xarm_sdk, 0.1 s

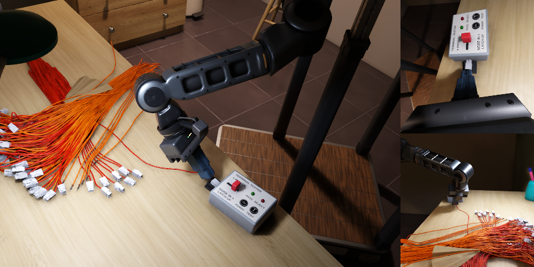R 393 600 26, -61 15 -78, 36 93 -10, 1. Camera 388 1179 697, 4 -72 -69, -98 -15 10
arm.set_servo_cartesian([393.4, 600.2, 25.7, -172.7, -38.2, 154.5])
arm.set_gripper_position(7)

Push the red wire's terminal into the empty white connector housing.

arm.set_servo_cartesian([393.9, 599.5, 22.5, -173.2, -41.0, 154.9])
arm.set_gripper_position(0)
